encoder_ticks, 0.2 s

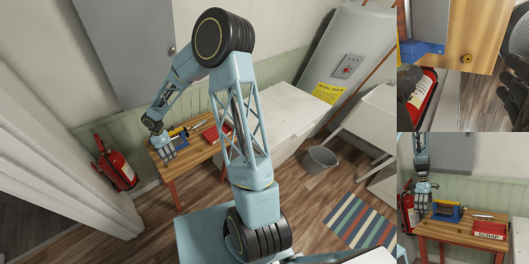R joints 1 37 32 117 -35 35 -149, 582 243 151, 1 -1 -100, -91 -41 0, 123, tips 0 -76 176, 30 71 178, 0 70 178, -30 71 178. Torso joints 567. Camera 16 182 916, 64 -18 -75, -27 -96 0
2055,2467,2412,3381,1655,2449,350,123,0,-76,176,30,71,178,0,70,178,-30,71,178,567

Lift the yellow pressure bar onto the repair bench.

2028,2451,2365,3358,1729,2460,527,108,0,-70,176,30,61,178,0,59,178,-30,61,178,567
